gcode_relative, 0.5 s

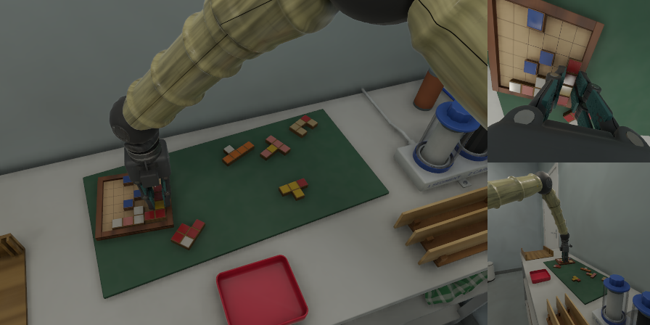R 862 -58 50, 0 0 -100, -49 -87 0, 21. Camera 387 120 735, 47 -43 -77, -66 -75 1

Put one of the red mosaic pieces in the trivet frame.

G91 G1 X-2.3 Y0.5 Z-6.2 A0.0 B0.0 C0.0 S16.4
